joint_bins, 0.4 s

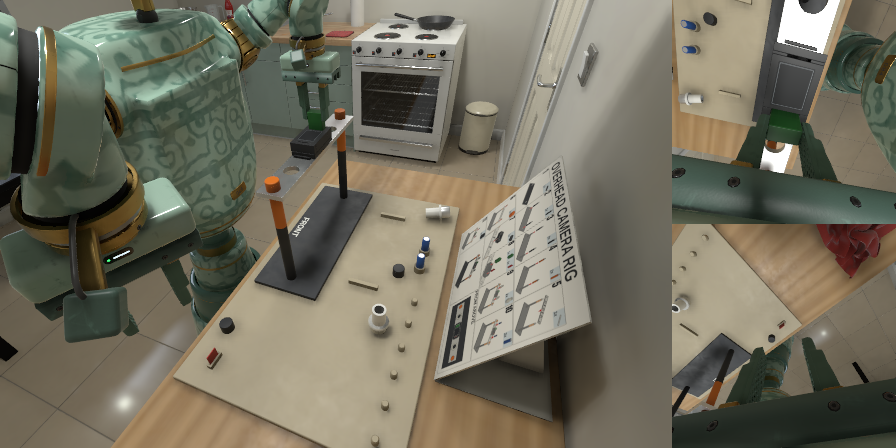R joints 135 63 -120 81 -118 137 -8, 427 -446 372, -17 8 -98, -46 -89 1, 41. L joints 134 28 -109 120 148 -91 20, 343 87 340, 1 1 -100, -100 -1 -1, 33. Torso joints 398. Base. Camera 677 -558 632, -33 69 -64, 92 38 -5

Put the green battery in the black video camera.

128 128 128 128 128 128 128 94 125 128 127 130 123 131 129 50 128 128 128 128
